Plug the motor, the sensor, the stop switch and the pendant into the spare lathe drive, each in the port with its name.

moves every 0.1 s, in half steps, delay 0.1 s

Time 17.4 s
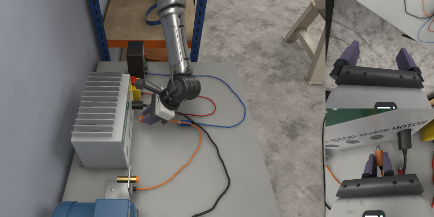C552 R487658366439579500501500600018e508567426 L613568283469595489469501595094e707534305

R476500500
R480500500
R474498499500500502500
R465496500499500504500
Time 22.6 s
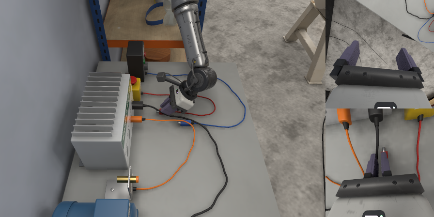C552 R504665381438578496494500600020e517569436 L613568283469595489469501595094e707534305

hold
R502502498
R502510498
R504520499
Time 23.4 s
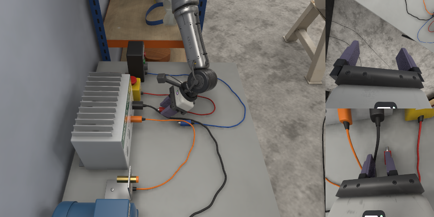C552 R504665380437578498494498600028e518571435 L612568283469594489469501595094e707533305

hold
hold
hold
R511504496500500500505 L507500497
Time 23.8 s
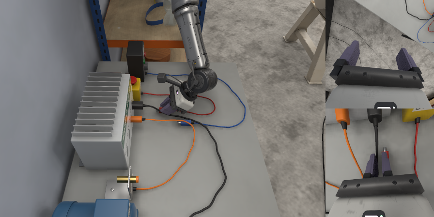C552 R503665382437577500494495600005e518570435 L612568284469594489469501595094e706534305

hold
hold
R495504503
L502500502
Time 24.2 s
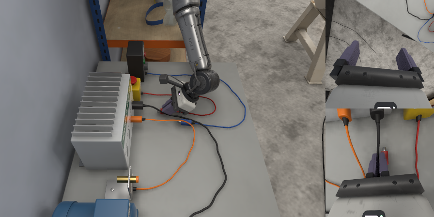C552 R505665381437577500494495600014e517571435 L613568283469595489469501595094e706534305

R500502500
R500500502
hold
hold
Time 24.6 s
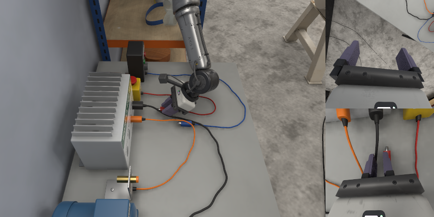C552 R505665381437577499494496600018e517571435 L613568283469595489469501595094e707534305

R500500500
R500498500
R500490500
R500482500
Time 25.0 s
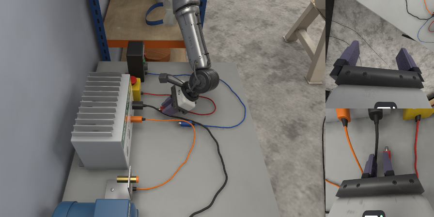C552 R505664381437577499494496600019e517570436 L613568283469595489469501595094e707534305

R498478500
R500472502498500500504
R503458509496504497500
R507448519496508497510
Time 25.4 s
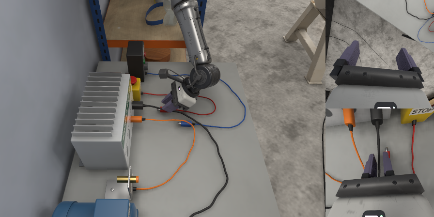C552 R505658382437578499495497600020e514566438 L613568283469595489469501595094e707534305

R510452524494510497500
R510468522494508497500
R506494513
R501514504498502500500
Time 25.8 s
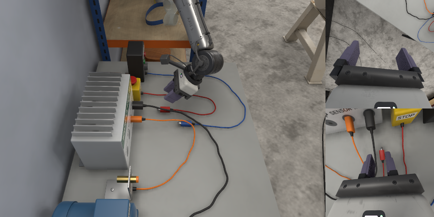C552 R507651386439579500500500600029e513561443 L613568283469595489469501595094e707534305

R500522498
R500516500
R500508500
hold
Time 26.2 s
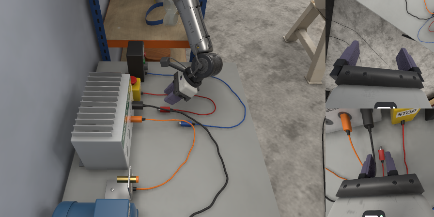C552 R507654386439579500500501600029e514563442 L613568283469595489469501595094e707534305

hold
hold
R494518509
R489536516502502502500
R491548517
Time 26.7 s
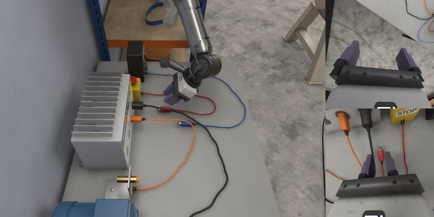C552 R505658387438579500501500600029e515564442 L613568283469595489469501595094e707534305

R495548505
R497538491
R501528482
R501526484
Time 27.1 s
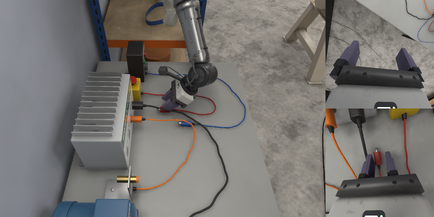C552 R505666386438578501501500600028e519569439 L613568283469595489469501595094e707534305

R499528494
R500520500
hold
hold
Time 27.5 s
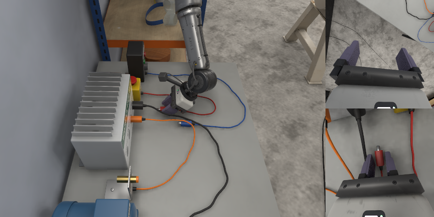C552 R505670386438578501501500600029e520572437 L613568283469595489469501595094e707534305

R500502498500500500472
hold
hold
hold
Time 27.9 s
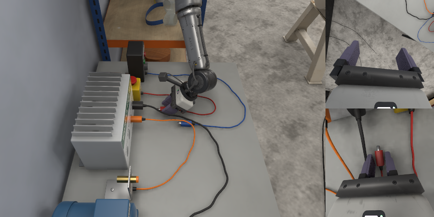C552 R505670385438578501501500600019e520572437 L613568283469595489469501595094e707534305

hold
hold
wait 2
R499476496
R496448489
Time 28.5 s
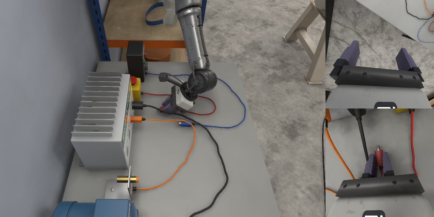C552 R505670385438578501501500600018e520571437 L613568283469595489469501595094e707534305

R487424471
R483420448
R482442420
R479474399
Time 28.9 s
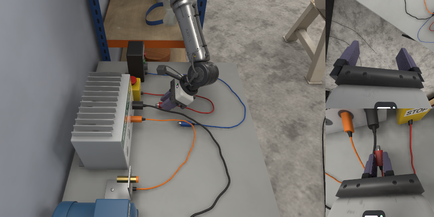C552 R503655378438579501501500600018e512566436 L613568283469595489469501595094e707534305

R475500388
R474510394
R472522418
R471528444
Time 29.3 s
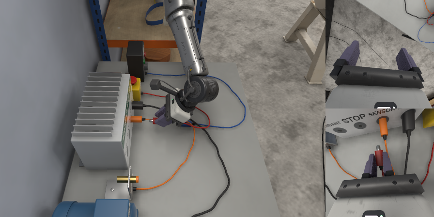C552 R498655356438578501501500600018e512574421 L613568283469595489469501595094e707534305

R472522473
R475508490
R478500500
R484500501
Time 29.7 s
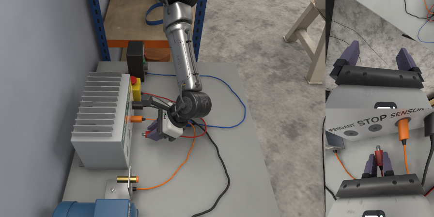C552 R492658351438578501501500600018e512575417 L613568283469595489469501595094e707534305

R492500501
hold
hold
R488498500500498500500
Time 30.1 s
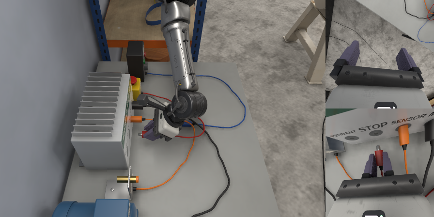C552 R491658351438578501501500600018e511574417 L613568283469595489469501595094e707534305

R476498500
R467498500
R471500501e496496499
R476500500
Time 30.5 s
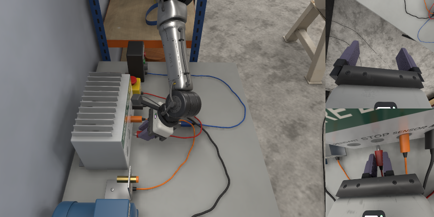C552 R485658351438578500500500600018e509573416 L613568283469595489469501595094e707534305

R478500500
R472498499500500502500
R466496498499500504500
R458492499501500508500
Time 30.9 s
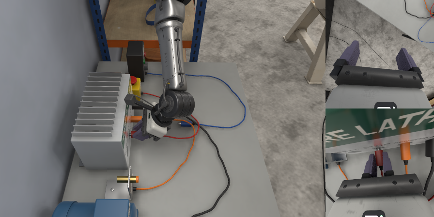C552 R482658351438579500500500600018e508572416 L613568283470595489469501595094e707534305

R452490498500500510500
R458490497
hold
hold
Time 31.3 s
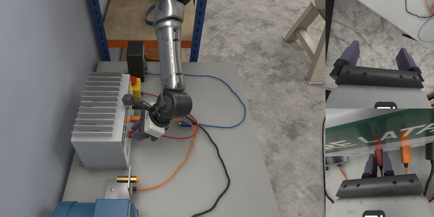C552 R481658351438579500500500600018e507571415 L614569283470595489469501595094e707534305

R472494497499500506500
R488496498500500502500
R496498499
R502500498
R504500499
